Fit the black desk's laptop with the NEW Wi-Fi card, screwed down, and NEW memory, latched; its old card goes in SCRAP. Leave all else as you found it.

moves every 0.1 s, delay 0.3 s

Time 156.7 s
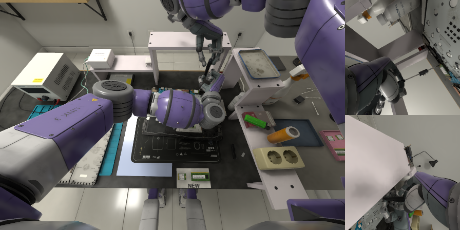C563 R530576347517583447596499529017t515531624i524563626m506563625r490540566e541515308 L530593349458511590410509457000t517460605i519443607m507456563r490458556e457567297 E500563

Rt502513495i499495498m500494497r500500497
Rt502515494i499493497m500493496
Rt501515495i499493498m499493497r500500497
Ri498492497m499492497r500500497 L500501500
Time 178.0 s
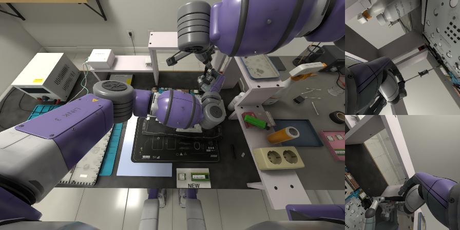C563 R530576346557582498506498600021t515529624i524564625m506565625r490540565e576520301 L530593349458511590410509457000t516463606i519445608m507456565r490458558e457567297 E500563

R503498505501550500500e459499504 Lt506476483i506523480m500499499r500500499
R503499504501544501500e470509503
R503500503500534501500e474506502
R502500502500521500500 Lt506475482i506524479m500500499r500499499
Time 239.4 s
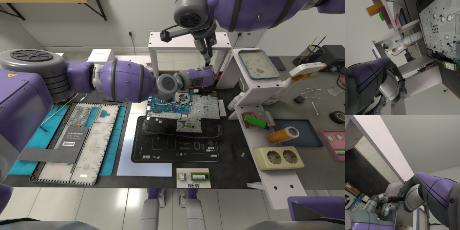C563 R528571347546588490515503599012t515532624i524558625m505561625r490543556e572511301 L531587349534521592406504534000t519459605i519441608m506456563r490458556e424549302 E500563

Rr500499505
Rr500500504
hold
hold
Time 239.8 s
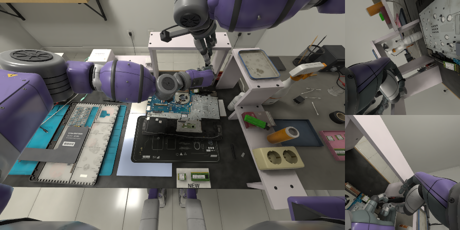C563 R528571347546588490515503599031t514524624i524570625m506570625r490540563e572511301 L531587349534521592406504534000t519459605i519441607m506456563r490458556e424549302 E500563

R500499500
R500496500
R500491500
R500485500
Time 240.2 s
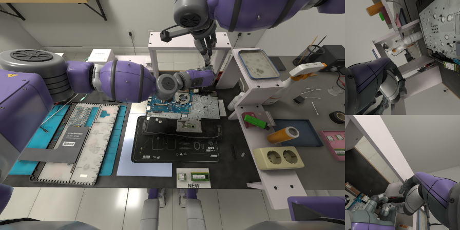C563 R528571347546588490515503599031t514524624i524570625m506570625r490540566e572511301 L531587349534521592406504534000t519459605i519441607m506456563r490458556e424549302 E500563

R500480499
R501476495502501502500
R501474489506503505500
R503471478513505509500e519480485
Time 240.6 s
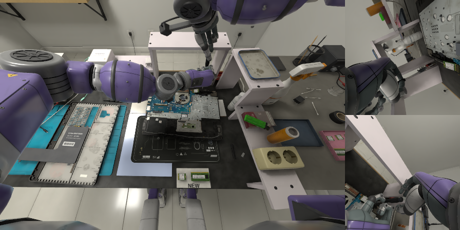C563 R528566347546588490515503599031t514524624i524570625m506570625r490540566e572510301 L531587349534521592406504534000t519459605i519441607m506456563r490458556e424549302 E500563

R504469467521507513500e525473478
R505469463527508516500e525478477
R505473465528509516500e517481480 Lt503477481m500499499r500499500
R503480473524508513500e509485487
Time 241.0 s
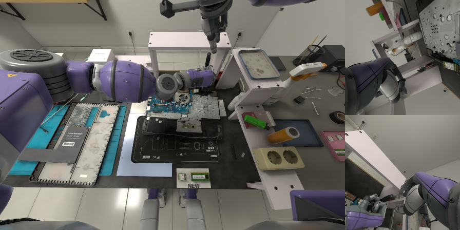C563 R528556342539592498519494598031t514524624i524570625m506570625r490540566e577504297 L531587349534521592406504534000t519459605i519441607m506456563r490458556e424549301 E500563

R502488483517505508500e502492494
R501494493509503504500
R500498498
hold
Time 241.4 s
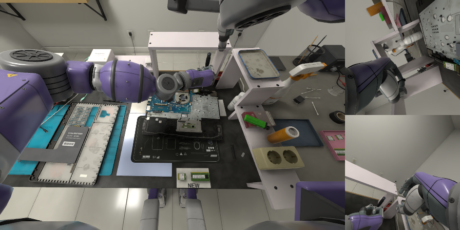C563 R529544329519592534536461585031t514524624i524570625m506570625r490540566e585495289 L531587349534521592406504534000t518459605i519441607m506455563r490457556e424549302 E500563

hold
hold
hold
hold
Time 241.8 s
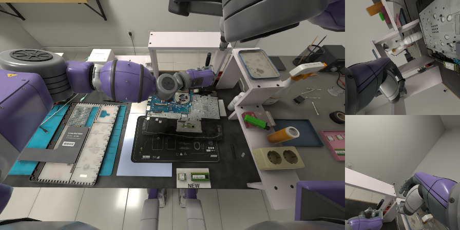C563 R529543328517591539538458582031t514524624i524570625m506570625r490540566e585494288 L531587349534521592406504534000t518459605i519441608m506455563r490457556e424549302 E500563

hold
hold
hold
hold
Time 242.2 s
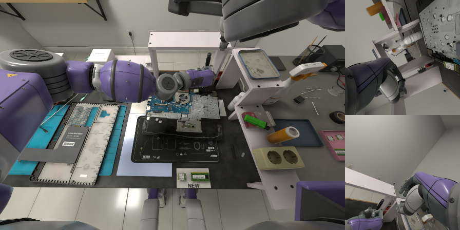C563 R529543328518591538538458582031t514524624i524570625m506570625r490540566e585494288 L531587349534521592406504534000t518459605i519441607m506455563r490457556e424549302 E500563

hold
hold
hold
hold
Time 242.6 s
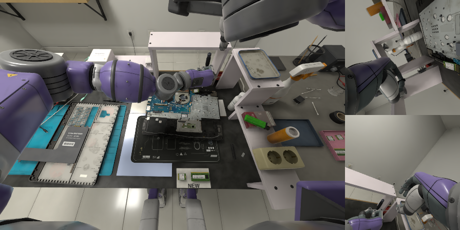C563 R529543328518591538538458582031t514524624i524570625m506570625r490540566e585494288 L531587349534521592406504534000t518459605i519441607m506455563r490457556e424549302 E500563

hold
hold
hold
hold
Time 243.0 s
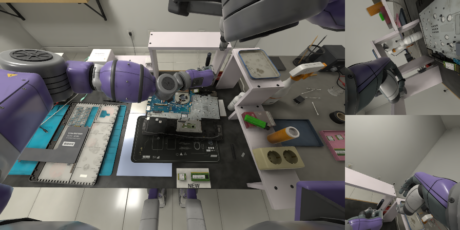C563 R529543328518591538538458582031t514524624i524570625m506570625r490540566e585494288 L531587349534521592406504534000t518459605i519441607m506455563r490457556e424549302 E500563

hold
Lt503477482i506526478
hold
L497500500499498497500
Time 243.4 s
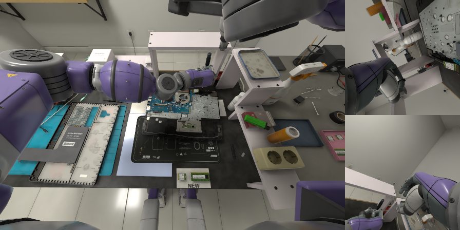C563 R529543328518591538538458582031t514524624i524570625m506570625r490540566e585494288 L531587349534521592406504534000t518459605i519441607m506455563r490457556e424549302 E500563

L492501500497494494500e495509495
L485503500495489488500e492518490
L480504500493484483500
L477507499491482481500
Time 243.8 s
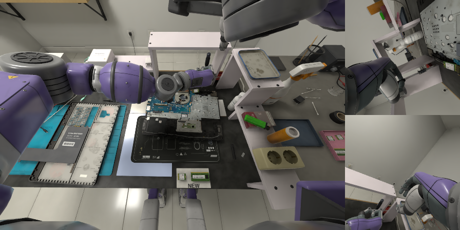C563 R529543328518591538538458582031t514524624i524570625m506570625r490540566e585494288 L530587349532521592405507532000t518459605i519441608m506455563r490457556e423550301 E500563

L476508498490481480500
L478509499488481481500
L481508501486483483500
L483509503483484484500e501512492
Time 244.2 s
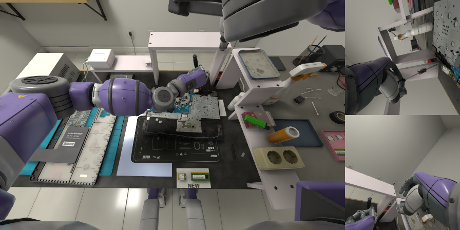C563 R529543328518591538538458582031t514524624i524570625m506570625r490540566e585494288 L521590349516527595406533506000t518459605i519441608m506455563r490457556e419560295 E500563

L485510504482485484500e502508495
L486511503480485484500
L487511502480485485500
L488513503479488486500
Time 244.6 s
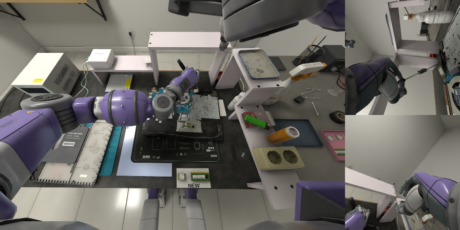C563 R529543328518591538538458582031t514524624i524570625m506570625r490540566e585494288 L512594350501547588420553473000t518459605i519441608m506455563r490457556e418569289 E500563

L489514506477491486500
L490515508476493487500e495493503
L491516509475495487500e494490505
L493517510475497487500e495490506
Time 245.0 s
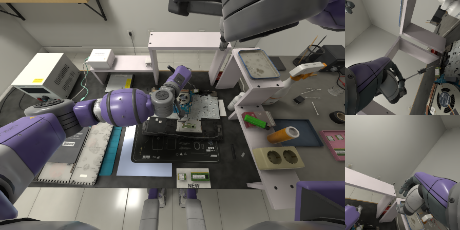C563 R529543328518591538538458582031t514524624i524570625m506570625r490540566e585494288 L506601351499572569441555441000t518459605i519441608m506455563r490457556e418573286 E500563

L495518511475497487500e498490507
L500520521476498488500
L505521532480501490500
L507521536484502491500
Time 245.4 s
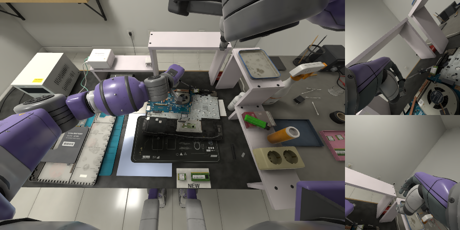C563 R529543328518591538538458582031t514524624i524570625m506570625r490540566e585494288 L503609354511592538455538419000t518459605i519441608m506455563r490457556e416569288 E500563

L507521532488502493500
L505520520493501496500
L502519509
L500517502
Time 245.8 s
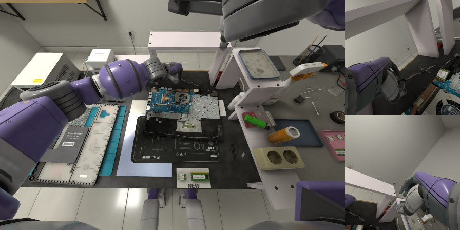C563 R529543328518591538538458582031t514524624i524570625m506570625r490540566e585494288 L506619366525596510459520411000t518459605i519441608m506455563r490457556e422564294 E500563

L500513500
L500509500
L500505499
L500503499
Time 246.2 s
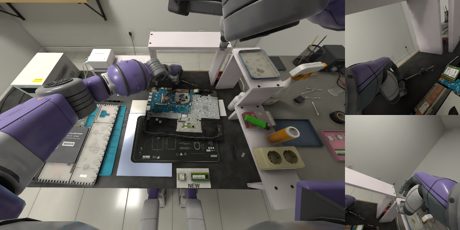C563 R529543328518591538538458582031t514524624i524570625m506570625r490540566e585494288 L507626369527596506459517411000t518459605i519441608m506455563r490457556e429564297 E500563

hold
hold
hold
Rt501495501i499507502m500494497
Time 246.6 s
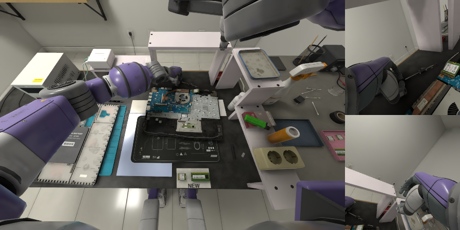C563 R529543328518591538538458582031t514524624i524570625m506570625r490540566e585494288 L507628369527596506459518411000t518459605i519441607m506455563r490457556e430566296 E500563

Rt500483502i496520502m499480483
Rt500472500i494529500m499475465
Rt500471498i493527497m500482457 Lt504477483i507526477
Rt501480497i495516496m501496472
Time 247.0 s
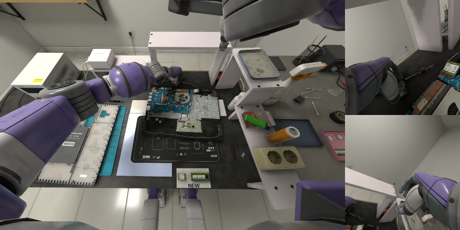C563 R529543328518591538538458582034t515521625i524574627m506566623r490540566e585494288 L507628369527596506459518411000t518459605i519441607m506455563r490457556e430566296 E500563

Rm501499488
Rm500500495
hold
Rm500500497e499497499
